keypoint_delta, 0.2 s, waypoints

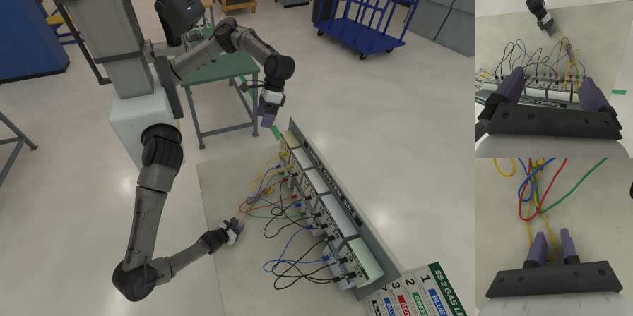R -58 1010 475, 63 47 62, 71 0 -71, 26. L 63 510 641, -27 92 -29, -8 28 96, 94. Base. Camera 1033, -5 74 67, 100 6 0

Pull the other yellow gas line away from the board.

R500501500504500497497500503 L500500500 B500500500
